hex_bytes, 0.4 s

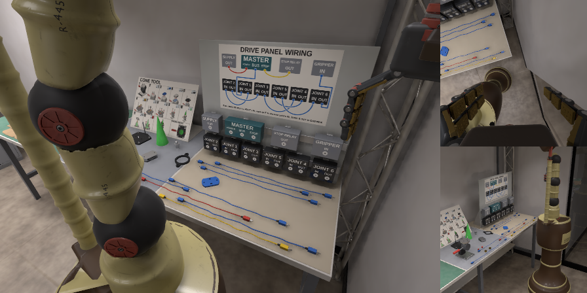R 276 207 303, 0 100 0, 74 0 -67, 132. Base. Camera 736, -1 54 84, 100 3 0

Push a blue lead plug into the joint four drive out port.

8058028CB8008008000007FC803800
